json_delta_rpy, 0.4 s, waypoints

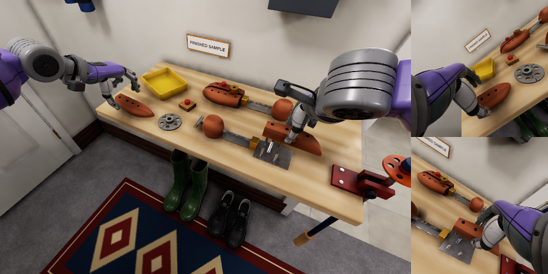R 517 -130 71, 0 9 -100, 96 -28 -2, 32, tips 16 22 124, 24 68 125, 6 69 125, -10 43 56. L 592 329 55, 19 -7 -98, -91 36 -20, 62, tips 15 -8 124, 24 -85 125, 6 -86 125, -10 -41 66. Base. Camera 179 14 404, 65 12 -75, 18 -98 0

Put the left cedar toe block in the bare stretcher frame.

{"right": {"position": {"x": -0.3, "y": -0.2, "z": -16.4}, "grip": 0.18, "thumb": {"thumb_x": 2.5, "thumb_y": 22.0, "thumb_z": -6.0}, "index": {"index_x": -1.7, "index_y": -11.5, "index_z": -3.0}, "middle": {"middle_x": 0.1, "middle_y": -10.3, "middle_z": -3.3}, "ring": {"ring_x": 0.0, "ring_y": 0.5, "ring_z": 0.1}}, "left": {"position": {"x": 0.3, "y": 0.2, "z": 0.3}, "thumb": {"thumb_x": 0.1, "thumb_y": 0.5, "thumb_z": 0.0}, "index": {"index_x": 0.0, "index_y": 0.6, "index_z": 0.2}, "middle": {"middle_x": 0.0, "middle_y": 0.2, "middle_z": 0.0}, "ring": {"ring_x": 0.0, "ring_y": 0.0, "ring_z": -0.1}}, "base": {"forward": 0.0, "left": 0.2, "turn_left": 0.0}}
